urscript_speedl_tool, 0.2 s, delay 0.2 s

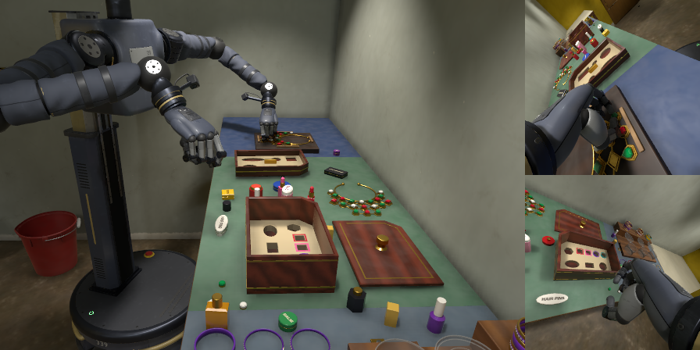R -121 307 755, 4 100 -3, 85 -5 -52, 16, tips 17 25 106, 17 68 108, 6 44 74, -10 40 66, -21 39 60. L 17 482 1497, 0 100 -5, 2 5 100, 2, tips 18 -32 107, 19 -56 109, 6 -44 67, -10 -40 60, -21 -39 54. Base. Camera 1290, 1 39 92, 100 -2 0

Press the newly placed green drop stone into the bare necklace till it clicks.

speedl(in_tool([0.000, 0.000, 0.000, 0.00, 0.00, 0.00]), a=5) # right
rq_move(213) # right
set_thumb([0.000, 0.000, 0.000]) # right
set_index([0.000, 0.000, 0.000]) # right
set_middle([0.000, 0.000, 0.000]) # right
set_ring([0.000, 0.000, 0.000]) # right
set_little([0.000, 0.000, 0.000]) # right
speedl(in_tool([0.001, 0.000, 0.001, 0.02, 0.02, 0.61]), a=5) # left
rq_move(255) # left
set_thumb([0.000, 0.000, 0.000]) # left
set_index([0.000, 0.000, 0.000]) # left
set_middle([0.000, -0.005, 0.003]) # left
set_ring([0.001, -0.005, -0.004]) # left
set_little([0.000, 0.000, 0.000]) # left
set_base([0.000, 0.000, 0.00])
